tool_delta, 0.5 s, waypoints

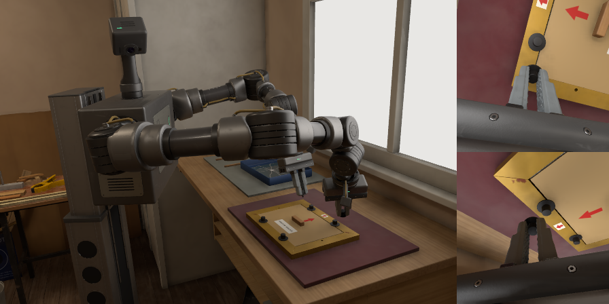R 306 480 974, 10 91 40, -99 8 6, 12. L 219 480 1139, 16 94 -30, -90 2 -43, 12. Base. Camera 556, -2 28 96, 100 5 0

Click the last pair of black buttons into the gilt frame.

R551550470487533465488 L490582490497460506488 B500500500
